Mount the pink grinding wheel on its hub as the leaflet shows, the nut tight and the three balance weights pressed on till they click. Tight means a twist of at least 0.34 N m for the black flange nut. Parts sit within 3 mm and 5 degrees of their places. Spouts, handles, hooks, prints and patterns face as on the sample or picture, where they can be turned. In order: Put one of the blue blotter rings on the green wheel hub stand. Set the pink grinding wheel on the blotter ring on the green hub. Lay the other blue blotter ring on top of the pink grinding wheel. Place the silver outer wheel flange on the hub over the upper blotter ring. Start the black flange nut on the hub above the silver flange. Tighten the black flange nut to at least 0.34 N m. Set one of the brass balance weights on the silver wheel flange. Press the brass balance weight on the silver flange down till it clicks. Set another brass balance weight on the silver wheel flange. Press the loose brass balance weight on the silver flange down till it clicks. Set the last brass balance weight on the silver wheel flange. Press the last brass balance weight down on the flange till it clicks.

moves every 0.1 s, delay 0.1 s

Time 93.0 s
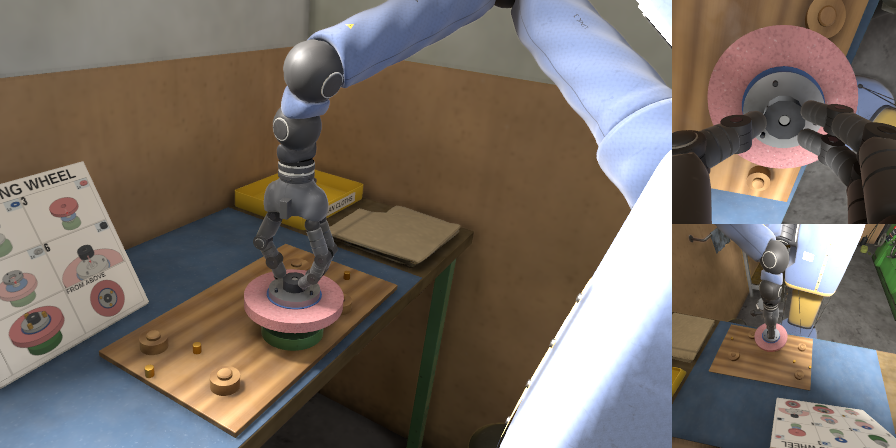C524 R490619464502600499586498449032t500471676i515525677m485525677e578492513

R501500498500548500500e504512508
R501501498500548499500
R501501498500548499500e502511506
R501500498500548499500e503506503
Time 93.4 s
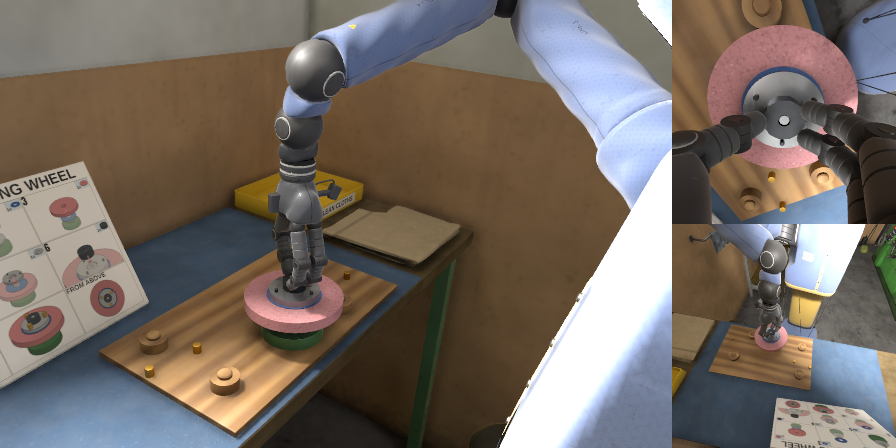C524 R490619465501600498540498409031t500471676i515525677m485525677e579495515

R501501497501547500500e502502501
R501501497501546500500
R501500497500547500500e503509506
R501501498500548500500
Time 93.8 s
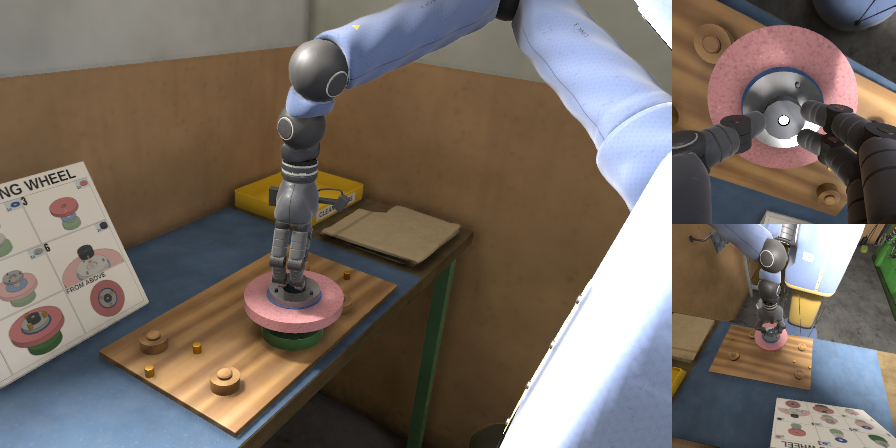C524 R490619465499600498473498404031t500471676i515525677m485524677e580496516

R500501498500548500500e501509505
R500500497500548500500
R500500497500548500500e501509505
R500501498500549500500
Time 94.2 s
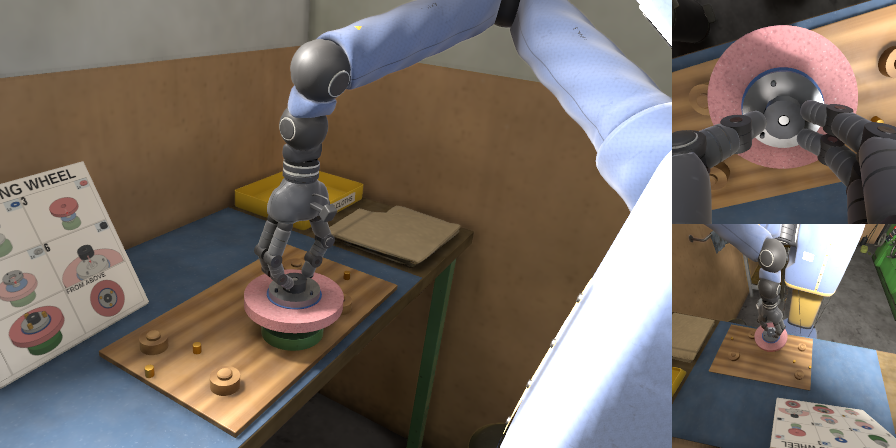C524 R490619465498600499416498445031t500471676i515525677m485524677e580499518

R500501498500548500500e500509504
R500501498500547500500
R500500498500539500500
R499500498500522500500e501504502
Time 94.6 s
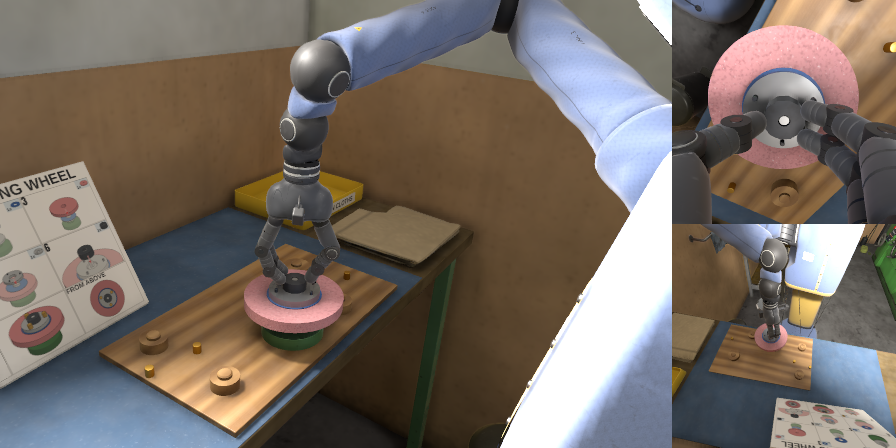C524 R490619465498600500401498517031t500471676i515525677m485524677e580502519

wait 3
Rt500502500
R499499498t500501500m500499500
Rt500499500i500501500m500501500
R500498498500498501500t500498500i500503500m500503500
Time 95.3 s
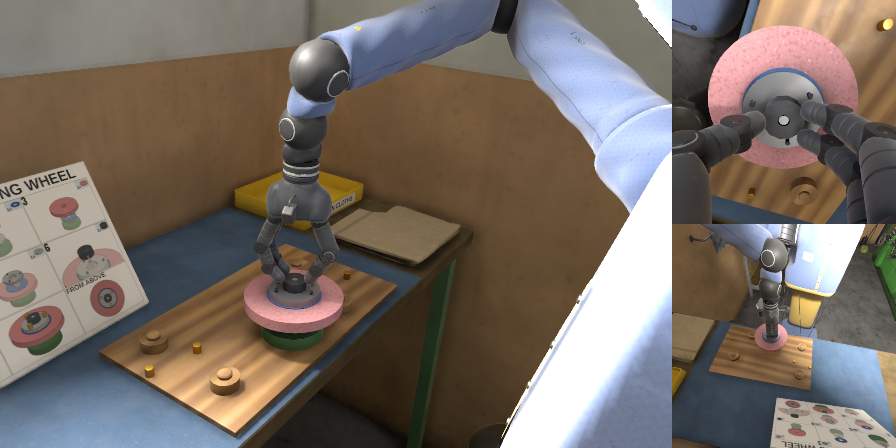C524 R490619465498600500403498523032t500470676i515525677m485524677e580502519

R500498498500484501500t500497500i500505500m500505500
R500498498500467500500t500496500i500505500m500505500e502497500
R500498498500457500500
R500498498500454500500i500503501m500504501e503495499
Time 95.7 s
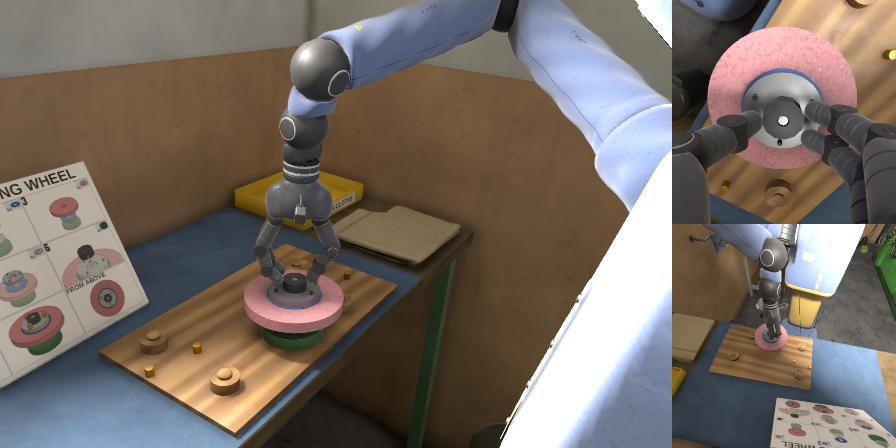C524 R490618464498600500401498490040t500467676i515530677m485529677e580501519

R501499498500454500500
R500498498500453500500i500502501m500503501e501495498
R500498499500455500500
R500499499500457500500i500501500e501495498
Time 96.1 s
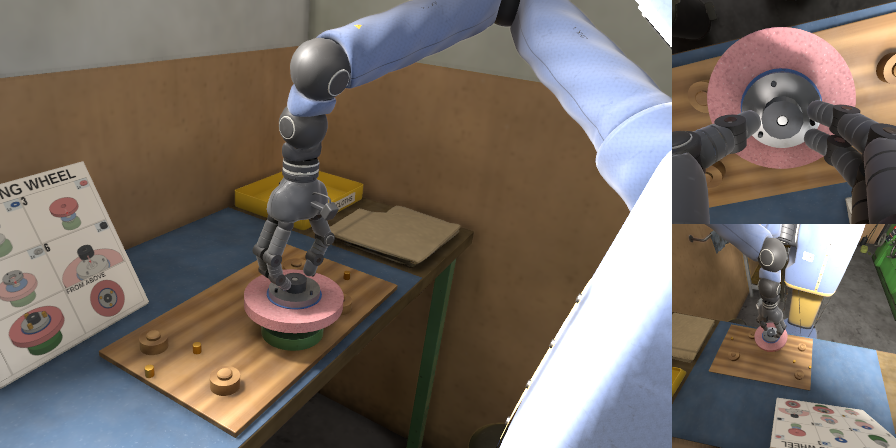C524 R490618464498600498430498428044t500466676i515532678m485532678e580498518

R500499499500469500500i500501500
R500498498500486500500
hold
hold
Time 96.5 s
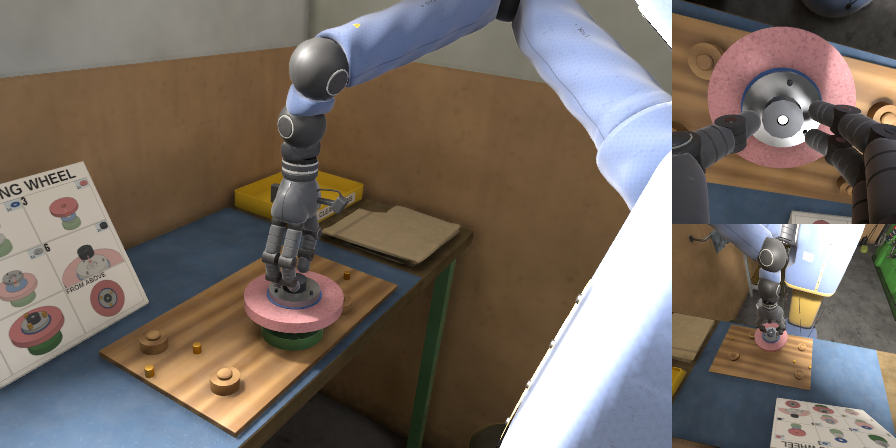C524 R490618464499600498461498408045t500466676i515533678m485533678e580496516

Ri500499500m500499500
R500502498t500505500i500495500m500495500
R500504498
R500504498i500495500m500495500
R500502498t500499500i500495500m500495500
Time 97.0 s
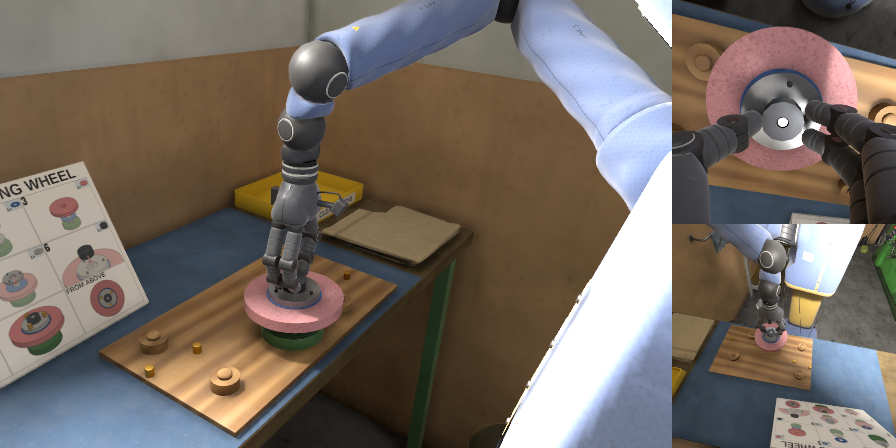C524 R490620464499600498460498408039t500468677i515529678m485529678e580497517

R500502498i500495500m500495500
R500501498500501500500i500495500m500499500
R500501499500504500500t500513497i500493498m500493498
R500501499500508500500t500526491i500485494m500484494
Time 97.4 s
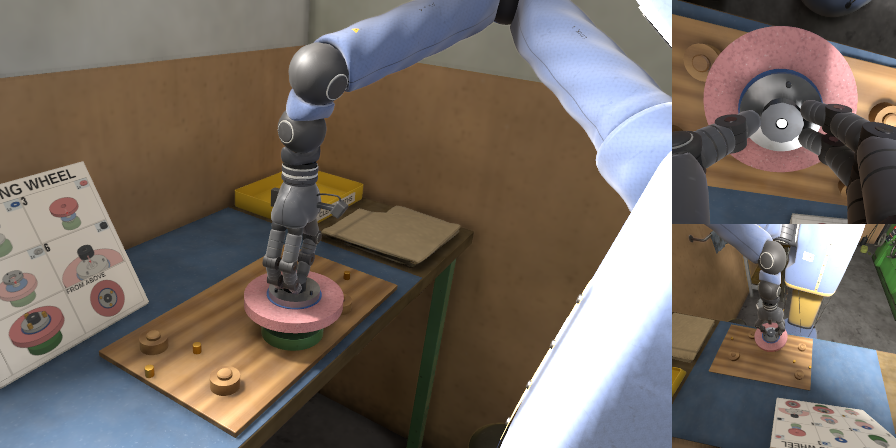C524 R490620464499600498459498409038t500465677i515525679m485526678e580498517

R500500499500514500500t500535486i500478491m500477491
R500500498500519500500t500532487e500503501
R499499498500520500500i500477491m500477492
R499499498501521500500
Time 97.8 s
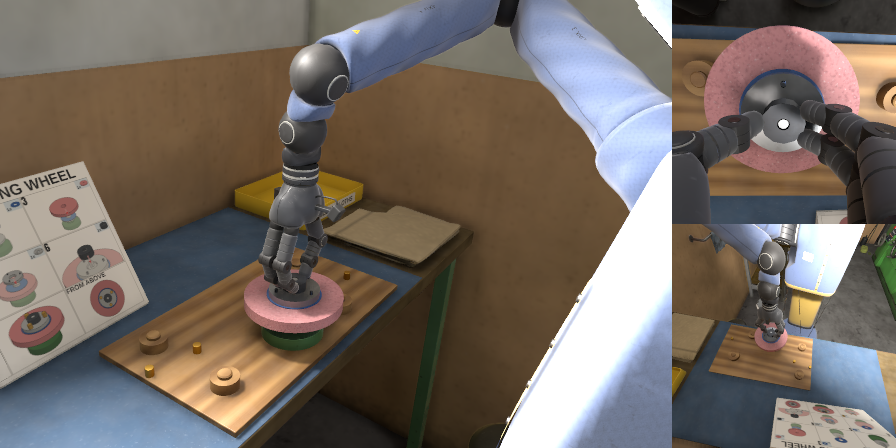C524 R490621464499600498440497420033t500469676i515524678m485524677e580499518

R499499498501521500500
R499499498500521500500
R499499499500521500500
R499499499500521500500e501503502
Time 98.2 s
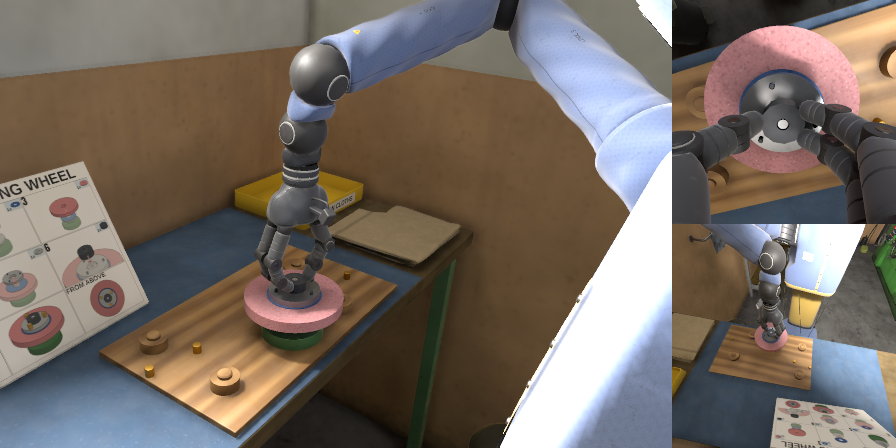C524 R490621464498600499416498445032t500469676i515524677m485524677e580501519

R499499499500517500500
R499499499501513500500
R499499500501508500500
hold
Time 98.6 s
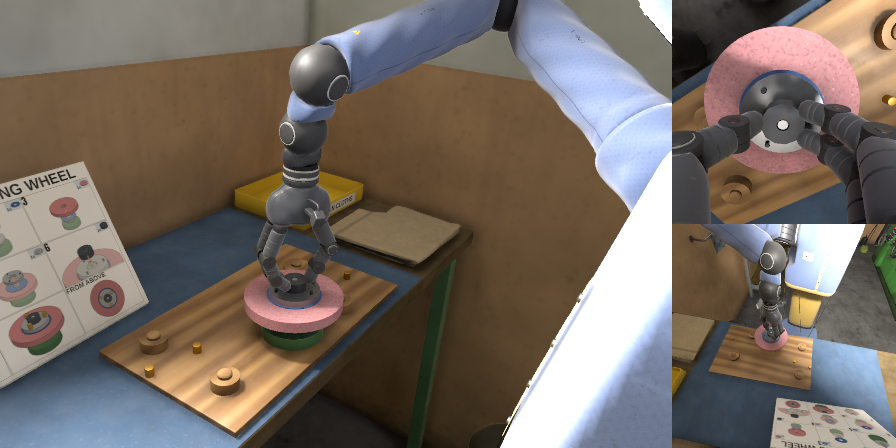C524 R490621464498600499408498461032t500469676i515523677m485524677e580501519

hold
R499499499500507500500
R499499499500512500500
R499499499500509500500
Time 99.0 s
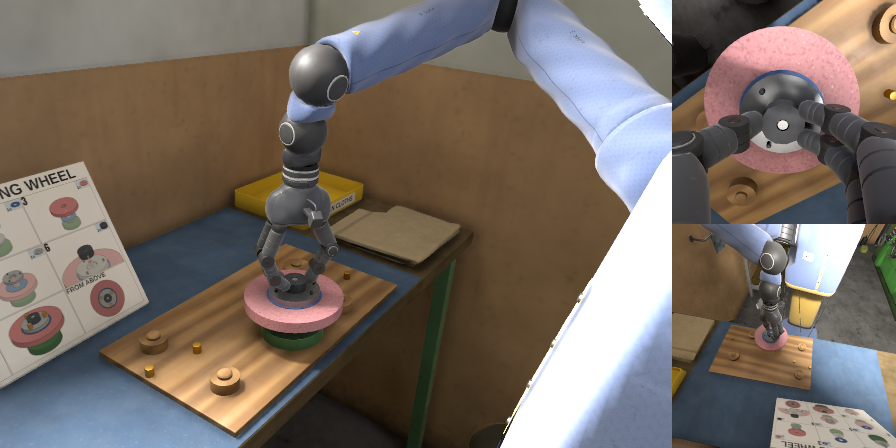C524 R490621464498600499406498467032t500469676i515523677m485524677e579501519

hold
hold
R499499499500507500500
R499499500500512500500
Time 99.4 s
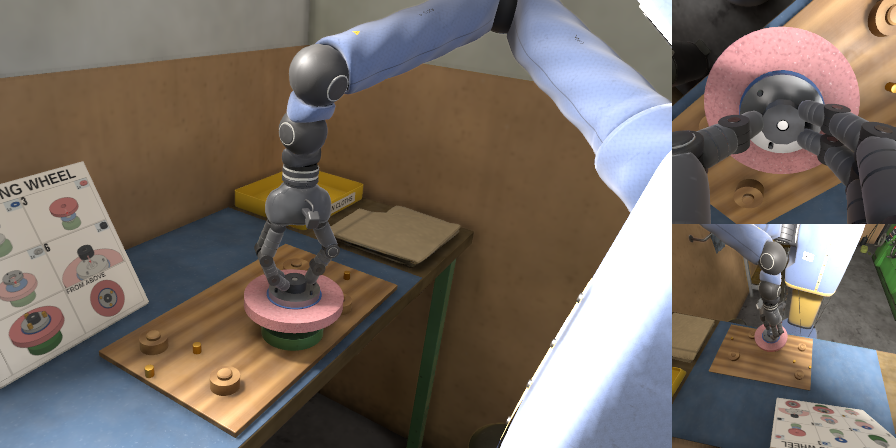C524 R490621464498600499404498472032t500469676i515522677m485524677e579502519

R499499500501510500500i500480493
hold
hold
R499499500500509500500e503501501
